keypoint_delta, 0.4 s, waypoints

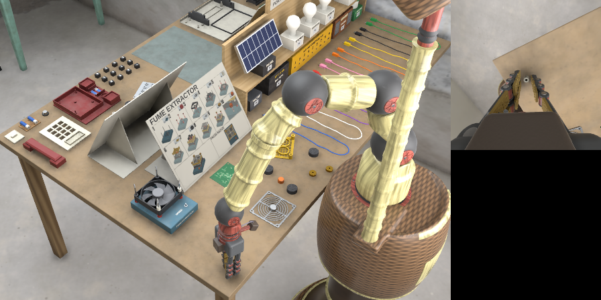R 10 1499 997, 0 100 0, -50 0 87, 24. Base. Camera 2323, 0 70 71, 100 0 0

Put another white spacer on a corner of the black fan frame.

R500500500488500521512500479
